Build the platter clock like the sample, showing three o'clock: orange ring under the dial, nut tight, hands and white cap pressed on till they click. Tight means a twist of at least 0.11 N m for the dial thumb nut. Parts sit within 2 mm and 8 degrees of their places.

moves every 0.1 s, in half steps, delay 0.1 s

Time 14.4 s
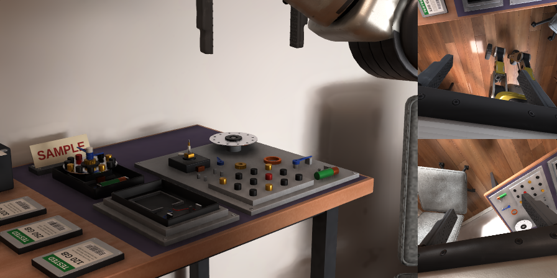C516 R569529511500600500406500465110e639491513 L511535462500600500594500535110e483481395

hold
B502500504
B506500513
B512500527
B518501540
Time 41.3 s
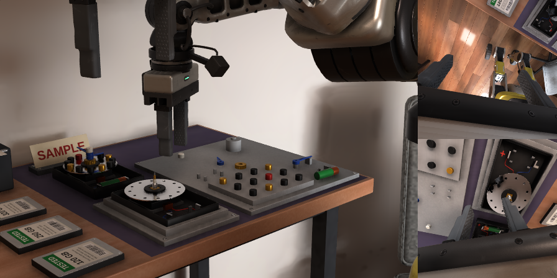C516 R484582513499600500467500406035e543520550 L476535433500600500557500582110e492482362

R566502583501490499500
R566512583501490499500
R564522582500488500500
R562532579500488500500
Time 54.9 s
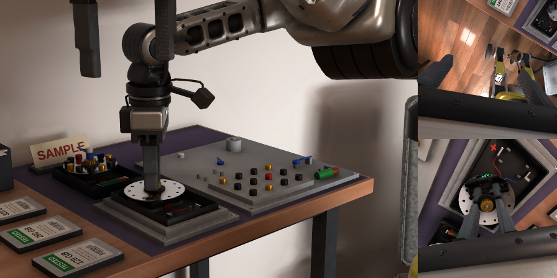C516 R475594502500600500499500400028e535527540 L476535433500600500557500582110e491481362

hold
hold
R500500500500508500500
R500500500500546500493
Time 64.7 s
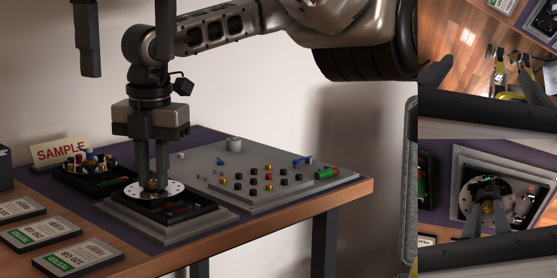C516 R475595502501600500588499453020e535528539 L477535433500600500557500582110e492481362

hold
R500500500500504500500
hold
hold
R500500500500452500500
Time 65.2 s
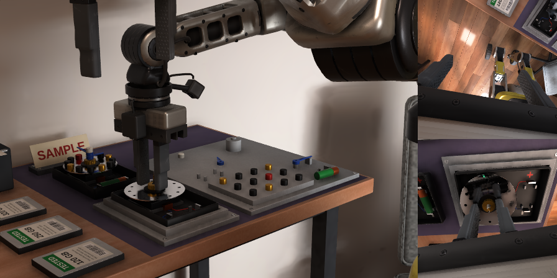C516 R475595502500600500577500437028e535529539 L476535433500600500557500582110e492481362

R500500500500408500500
R500500500500390500500
R500500500500388500500
R500500500500388500500
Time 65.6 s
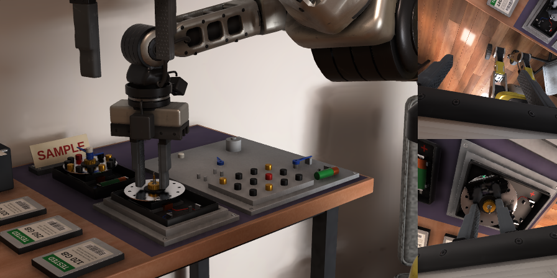C516 R475595502500600500599500485028e535528539 L476535433500600500557500582110e492481362

R500500500500390500500
R500500500500390500500
R500500500499388501500
R500500500499388501500
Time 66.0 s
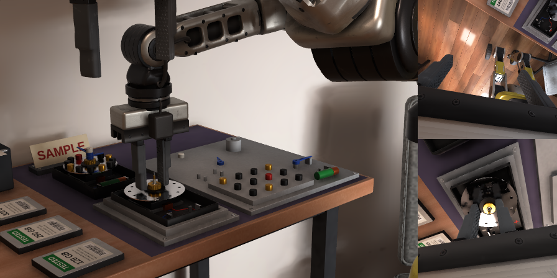C516 R475595502500600500578500563028e535528539 L476535433500600500557500582110e492481362

R500500500500388500500
R500500500500388500500
R500500500500388500500
R500500500500390500500
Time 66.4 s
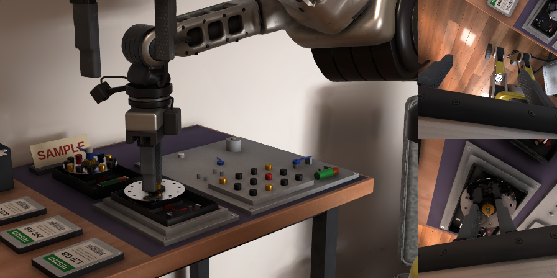C516 R475595502500600500506500600028e535528539 L476535433500600500557500582110e492481362

R500500500500390500500
R500500500500388500500
R500500500500388500500
R500500500500390500500
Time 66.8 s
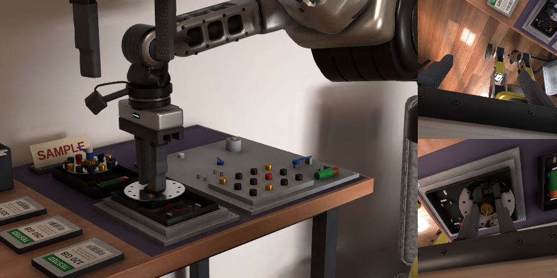C516 R475595502500600500430500572028e535528539 L476535433500600500557500582110e492481362

R500500500500390500500
R500500500500388500500
R500500500500388500500
R500500500500388500500
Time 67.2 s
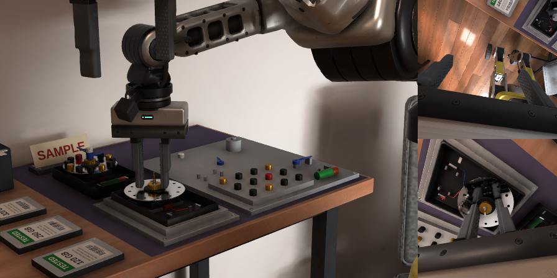C516 R475595502500600500400500498028e535528539 L476535433500600500557500582110e492481362

R500500500500388500500
R500500500500390500500
R500500500500390500500
R500500500500388500500
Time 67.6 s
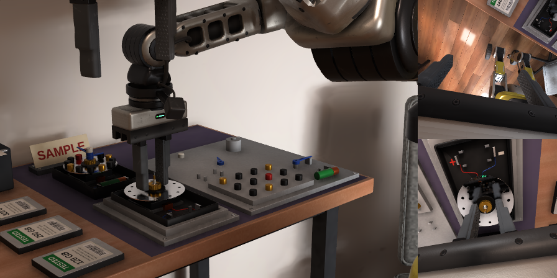C516 R475595502500600500434500425028e535528539 L476535433500600500557500582110e492481362

R500500500500396500500
R500500500500434500500
hold
hold
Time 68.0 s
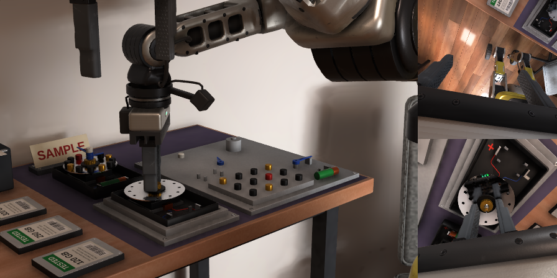C516 R475595502500600500497500400028e535528540 L476535433500600500557500582110e492481362

R500500500501500499488
hold
hold
hold
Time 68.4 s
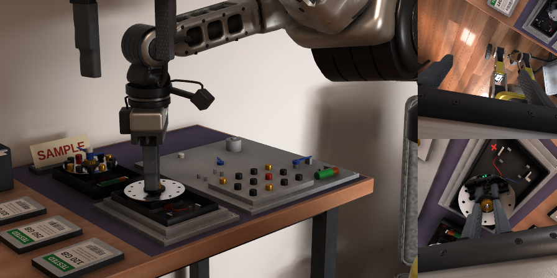C516 R475595502500600500499500400020e535528539 L476535433500600500557500582110e492481362

R500500500500508500494
R500500500500546500500
R500500500500586500500
R500500500499604501500
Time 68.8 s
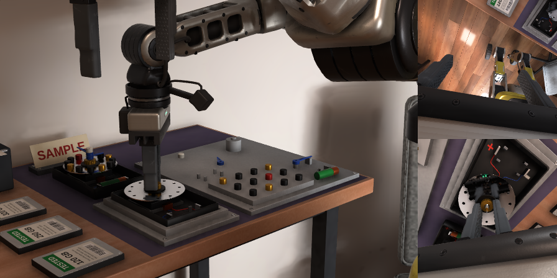C516 R475595502500600501485501401020e535528539 L476535433500600500557500582110e492481362

R499500499499608501500
R499500499500610500500
R497500497500610500500
R497500497499608501500e501496501
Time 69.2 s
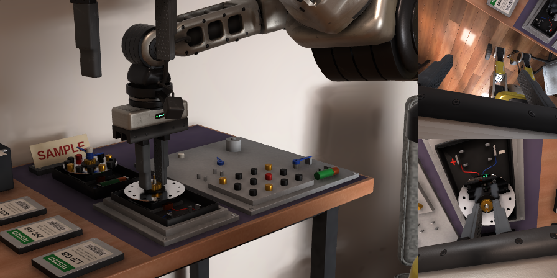C516 R475595502501600501413501450020e535528539 L477535433500600500557500582110e492481362

R496502496500608503500
R496502496500610503500
R495502497500610503500
R495502497500608503500
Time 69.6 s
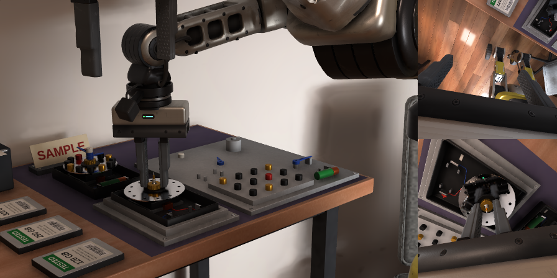C516 R475595502501600501402501518020e535527539 L477535433500600500557500582110e491481362

R495504497500608503500
R493504498500610503500
R494504500500610503500
R494504500501610501500
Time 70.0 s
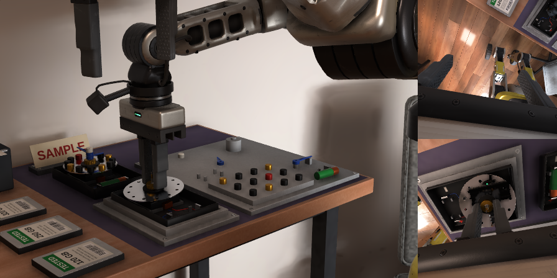C516 R475594502501600500454500589020e535528539 L477535433500600500557500582110e491481362

R496504501501610501500
R496504501501610501500
R496502501500610500500
R497500500500610500500
